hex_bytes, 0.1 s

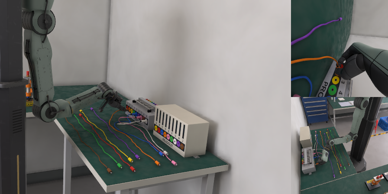R -83 612 1997, 72 59 37, -46 1 89, 0, tips 18 45 148, 24 70 151, 8 55 75, -14 53 67. Base. Camera 663, 2 26 97, 100 -8 0

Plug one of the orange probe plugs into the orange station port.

800800800800800800FFF8008008007F3805801800800800800800800800800800
